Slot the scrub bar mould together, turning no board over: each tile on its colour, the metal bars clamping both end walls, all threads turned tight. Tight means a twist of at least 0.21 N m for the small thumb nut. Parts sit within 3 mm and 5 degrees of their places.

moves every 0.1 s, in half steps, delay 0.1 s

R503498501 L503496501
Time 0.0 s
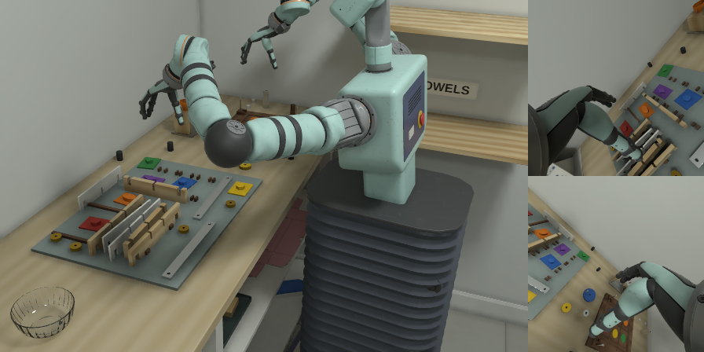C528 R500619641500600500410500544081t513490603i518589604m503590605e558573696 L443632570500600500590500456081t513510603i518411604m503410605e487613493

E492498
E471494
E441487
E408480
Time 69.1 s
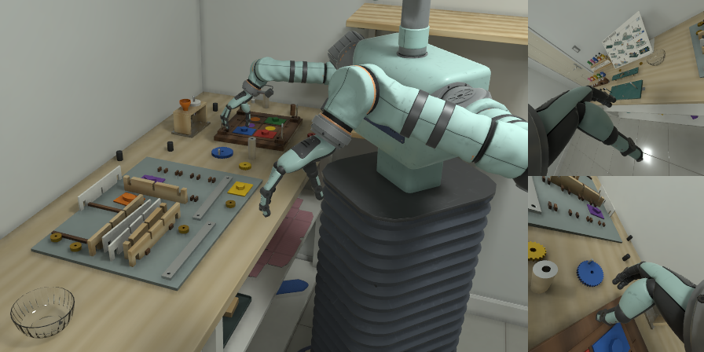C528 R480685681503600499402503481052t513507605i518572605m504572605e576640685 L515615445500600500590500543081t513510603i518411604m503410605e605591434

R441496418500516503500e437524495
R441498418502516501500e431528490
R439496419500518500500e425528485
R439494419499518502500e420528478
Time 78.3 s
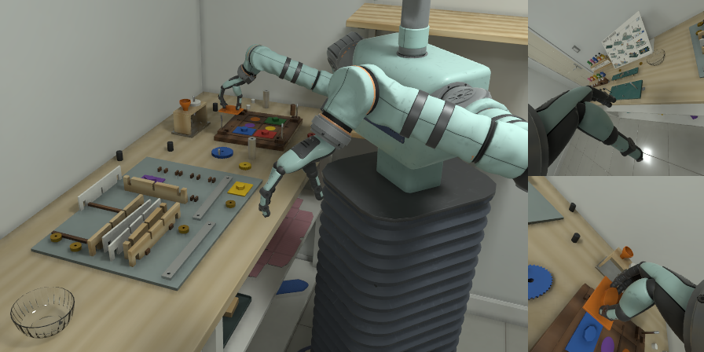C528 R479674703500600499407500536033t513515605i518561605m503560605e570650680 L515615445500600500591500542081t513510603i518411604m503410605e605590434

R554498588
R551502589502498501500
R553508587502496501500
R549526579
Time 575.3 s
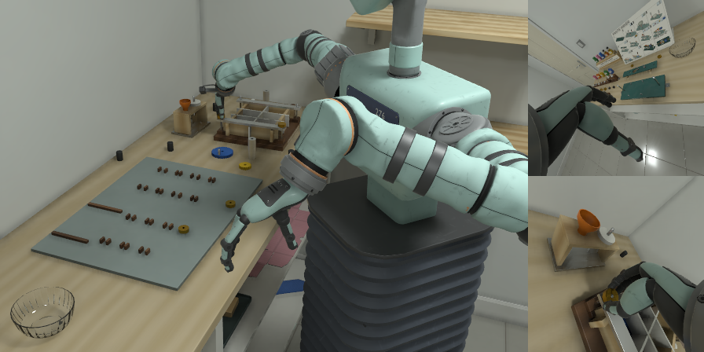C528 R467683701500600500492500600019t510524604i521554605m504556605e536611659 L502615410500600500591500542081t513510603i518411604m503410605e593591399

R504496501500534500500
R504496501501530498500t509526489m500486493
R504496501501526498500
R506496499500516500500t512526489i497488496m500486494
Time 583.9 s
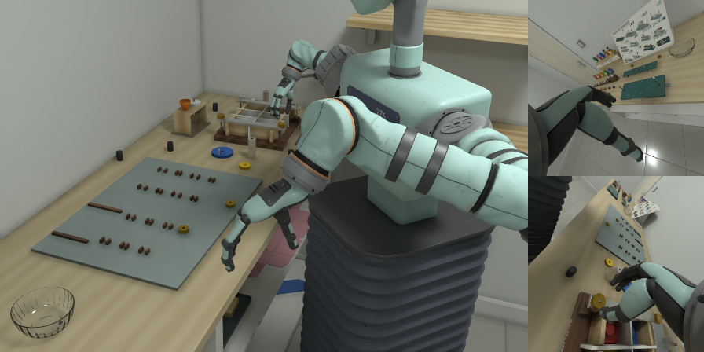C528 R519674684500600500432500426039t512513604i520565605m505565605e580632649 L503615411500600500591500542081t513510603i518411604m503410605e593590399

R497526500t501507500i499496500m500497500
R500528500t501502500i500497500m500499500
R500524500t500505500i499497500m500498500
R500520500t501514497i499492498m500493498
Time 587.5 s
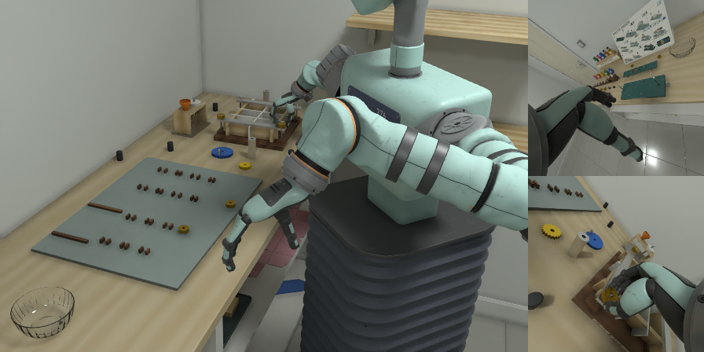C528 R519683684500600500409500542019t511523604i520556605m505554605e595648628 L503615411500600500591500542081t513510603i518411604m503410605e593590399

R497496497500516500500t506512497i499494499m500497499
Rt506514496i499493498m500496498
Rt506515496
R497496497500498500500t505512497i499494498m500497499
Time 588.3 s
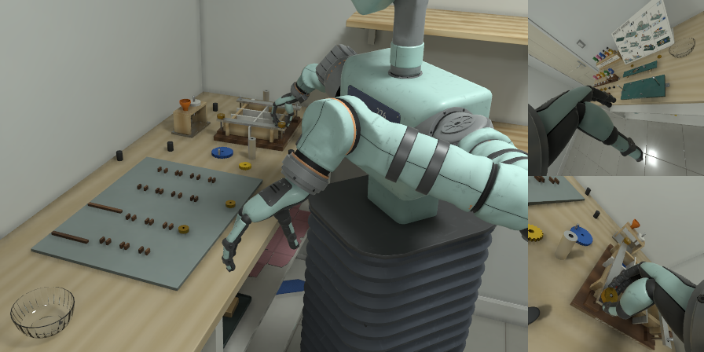C528 R519683684500600500407500537022t512521604i520557606m505555605e595646630 L503615411500600500591500542081t513510603i518411604m503410605e593590399

R500498500500416500500t499498500i500503500m500503500e473478543
R500498500500414500500t500496500i500504500m500504500
R498496499500422500500t500497500
R500496500500436500500i500501500
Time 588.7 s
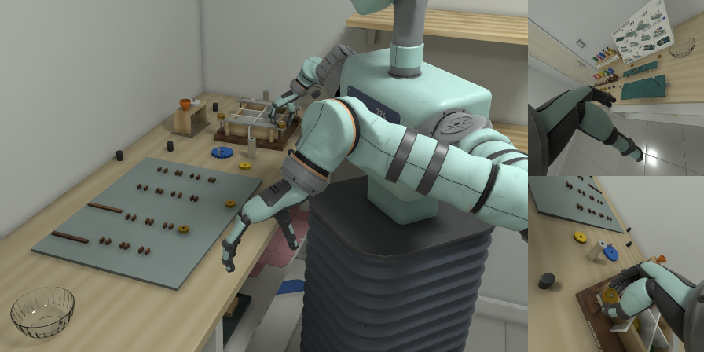C528 R519683684500600500403500475029t511518604i520560605m505559605e588641640 L503615410500600500591500542081t513510603i518411604m503410605e593590399

R500496500500462500500t501500500
hold
hold
hold
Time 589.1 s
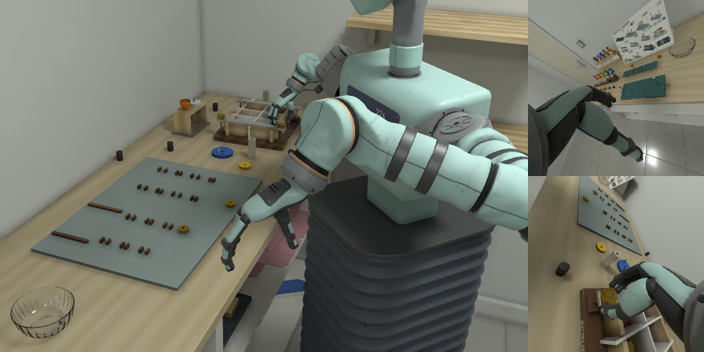C528 R519683684500600500412500453030t512518604i520561605m505560605e585639643 L503615411500600500591500542081t513510603i518411604m503410605e593590399

R501498498500502500500t501505500i500495500m501496501
R500498500500506500500
R500498500500520500500t501505500i500494500m500496500e510514485
R498498499500536500500i500498499m500499499
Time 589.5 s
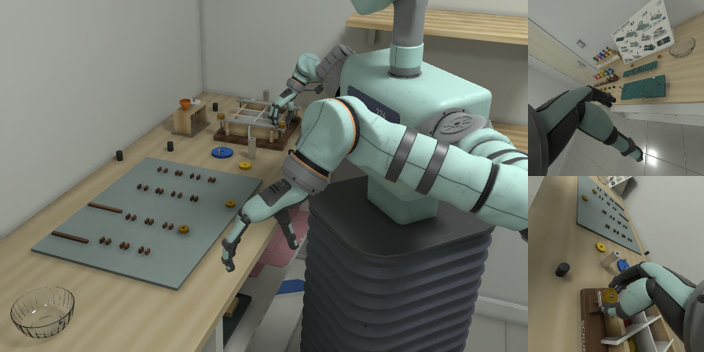C528 R519683684500600500410500457023t513521604i520557606m506557606e586640642 L503615411500600500591500542081t513510603i518411604m503410605e593590399

R498496499500550500500t501515496i499493498m499494497
R501496498500558500500t503526490i498489496m499489495
R500498497500562500500t505529489i498487496m499489496
R498496499500564500500i498486496m500489496e528514466
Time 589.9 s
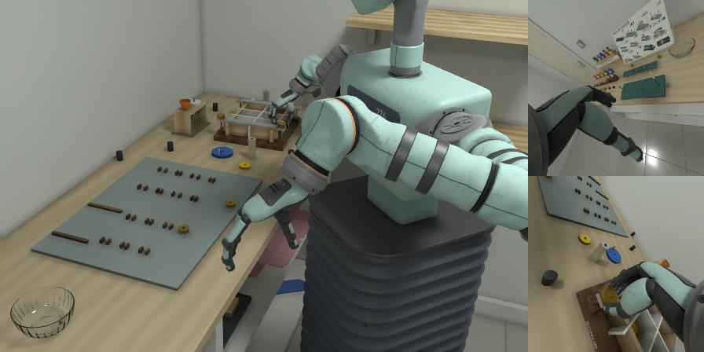C528 R519683684500600500400500495018t509524604i520555605m505554604e592643635 L503615411500600500591500542081t513510603i518411604m503410605e593590399

R498496499502570501500t508525490i498487496
R498496499502570501500t508523492i498488497m500491497e518518468
R498496499500544500500t508519494i498491497m500493498
R497496497500516500500t508516495i498492497m500494498
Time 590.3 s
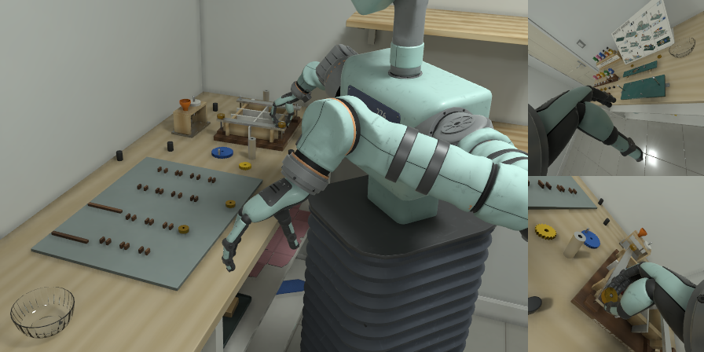C528 R519683684500600500408500539018t509524604i521554605m505554604e596645630 L503615411500600500591500542081t513510603i518411604m503410605e593590399

Rt507512497i498494498m500496499
Rt506509498i498496499m500498499
R498498499500500500500t506508498
hold
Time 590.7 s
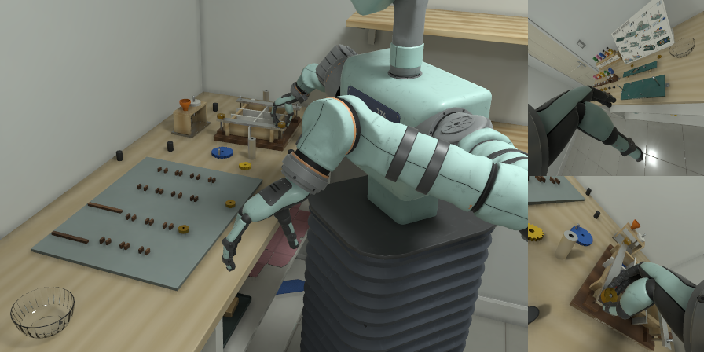C528 R519683684500600500411500546020t511522604i520555605m505554605e596646629 L503614411500600500591500542081t513510603i518411604m503410605e593590399

hold
hold
R498496499500488500500t504508499i499496499m500499500
R498496496500476500500t502503500i500498500
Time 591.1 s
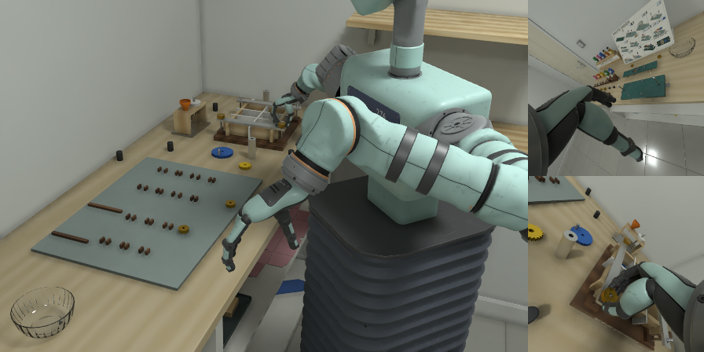C528 R519683685500600500411500546020t512522604i520555605m505554604e596646629 L503615411500600500591500542081t513510603i518411604m503410605e593590399

R498498496498468499500t499500500i500501500m500501500
R498498496498460499500t500499500i500501500m500501500
R500498497500446500500t500498500i500502500m500502500e484490523
R501498498500434500500t500498500i500503500m500502500
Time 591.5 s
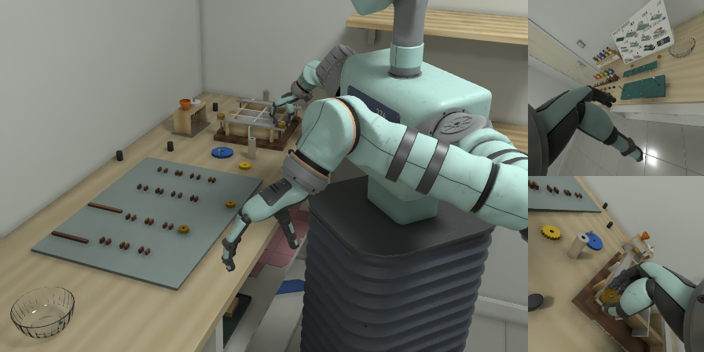C528 R519683684500600500402500518024t512520605i520557606m505556605e594643633 L503615411500600500591500542081t513510603i518411604m503410605e593590399

R500498500500428500500t500497500i500503500m500503500
R500496500500426500500
R500496500500426500500i500502500m500502500e455482543
R500498500500432500500
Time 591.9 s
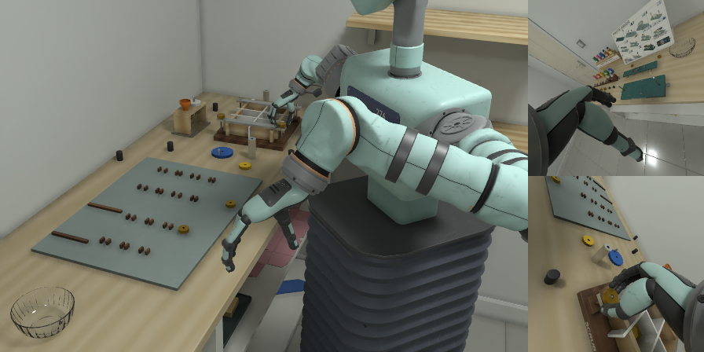C528 R519683684500600500407500464029t512518605i520560606m505559605e586639642 L503615410500600500591500542081t513510603i518411604m503410605e593590399

R500498500500458500500t501500500m500501501
R500496500
Rm500501500
hold
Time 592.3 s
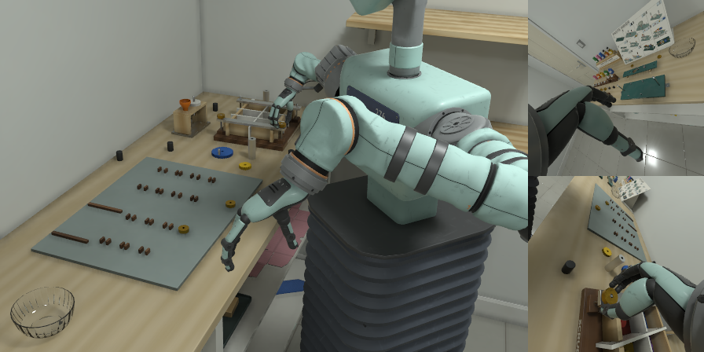C528 R519683684499600500419500441030t513517605i520561606m505560606e583637645 L503615411500600500591500542081t513510603i518411604m503410605e593590399

Rt500504500i500496500m500496500
Rt500506500i500494500m500495500
Rt500506500i500494500m500495500
Rt500503500i500494500m500495500
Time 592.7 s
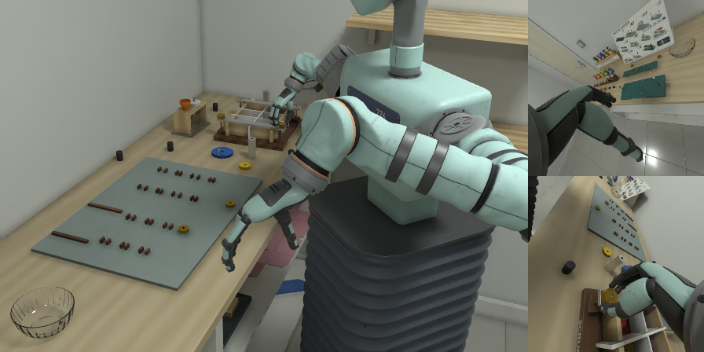C528 R519683684500600500419500441024t513521605i520557606m505557605e583637645 L503615411500600500591500542081t513510603i518411604m503410605e593590399

Rt501510497i499495498m500496498
Rt502521493i499490496m500492496
R500498500t503529488i498487495m499488494
hold
Ri498486495
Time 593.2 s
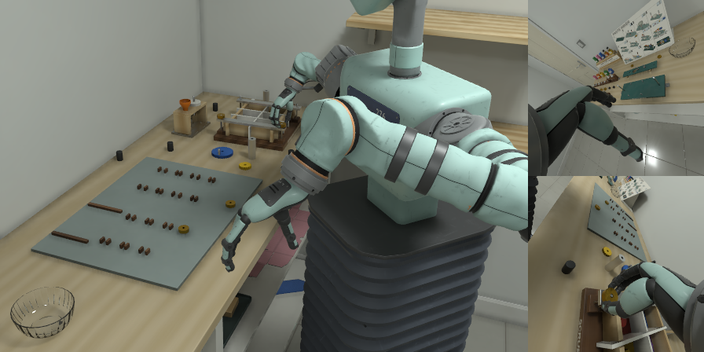C528 R519683684500600500419500441019t513523604i520555605m505554604e583637645 L503615411500600500591500542081t513510603i518411604m503410605e593590399

Ri498485495
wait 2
R500496497500514500500
R500496497500528500500
R500496497500534500500
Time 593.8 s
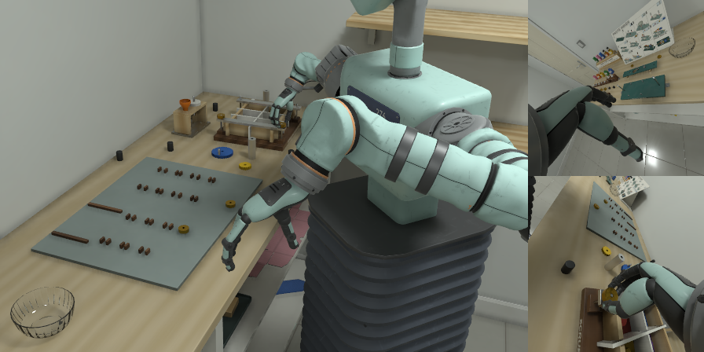C528 R519683684500600500415500448018t512524604i520555605m504554604e585638644 L503615411500600500591500542081t513510603i518411604m503410605e593590399

R500496497500536500500
R500496497500536500500
R500496497500534500500
R500496497500530500500e515516479
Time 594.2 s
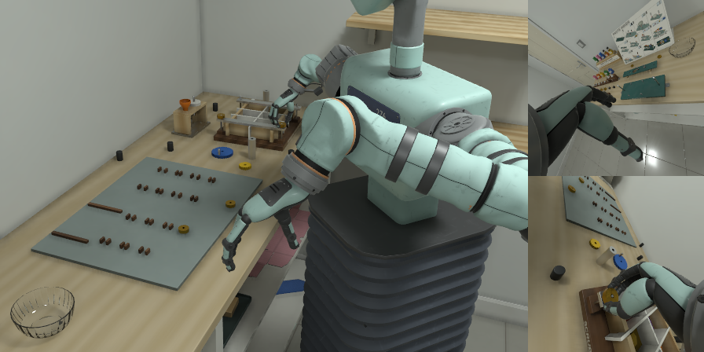C528 R519683684500600500404500472018t509523604i520554605m504554604e590640639 L503615411500600500591500542081t513510603i518411604m503410605e593590399

R500496497500526500500t508527489
R500496497500516500500
hold
hold
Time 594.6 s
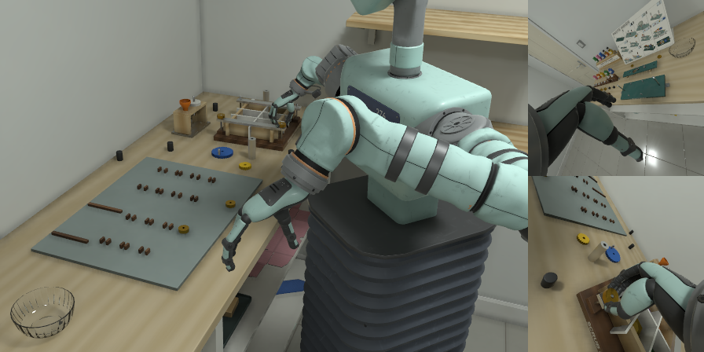C528 R519683684500600500401500487018t509523604i520554605m504554604e591642637 L503615411500600500591500542081t513510603i518411604m503410605e593590399

R498496499
R498496499500504500500t509527489
R500496497500508500500
R500496497500510500500
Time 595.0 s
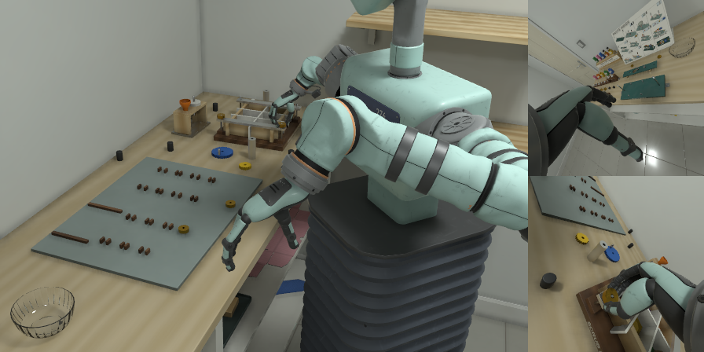C528 R519683684500600499401500489018t510523604i520554605m504554604e591642637 L503615411500600500591500542081t513510603i518411604m503410605e593590399

R498496499500512500500
R500496497502514501500
R498496496502516501500
R498496496500516500500t509528489i497486495
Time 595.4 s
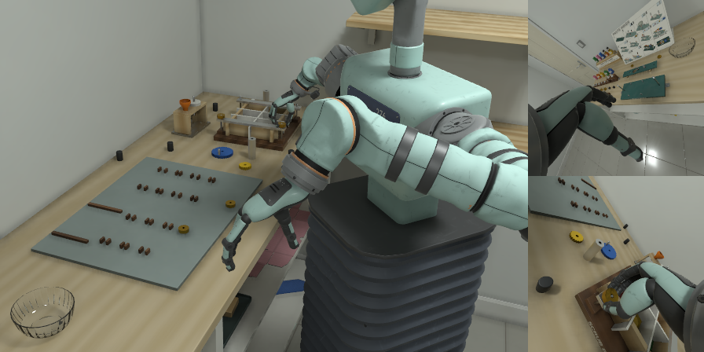C528 R519683684500600500400500498018t511523604i520554605m504554604e593642635 L503615411500600500591500542081t513510603i518411604m503410605e593590399

R498496496500516500500
R500496497500516500500
R498496496500516500500
R498496496500514500500
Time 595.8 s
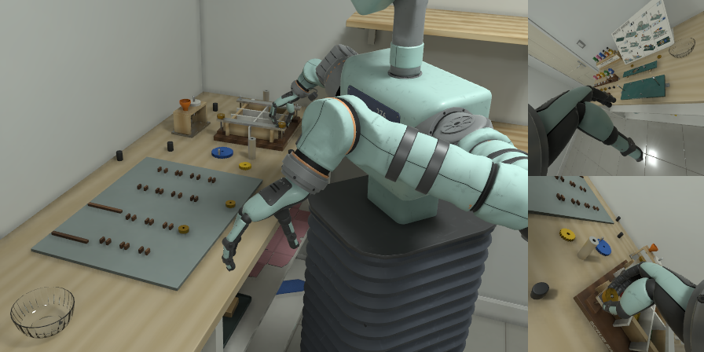C528 R519683684499600500401499512018t512523604i519554605m504554604e595643633 L503614411500600500591500542081t513510603i518411604m503410605e593590399

R498496496500508500500
hold
hold
hold
hold
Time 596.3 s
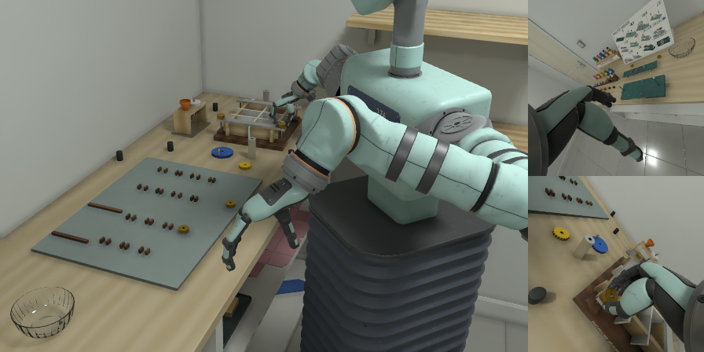C528 R519683684499600500401499517018t512523604i519554605m504554604e595643633 L503614411500600500591500542081t513510603i518411604m503410605e593590399

R500496497
hold
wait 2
R500496497500488500500t505518494i499491497m501494498
R500496497500476500500t501503500i500498500m500499500
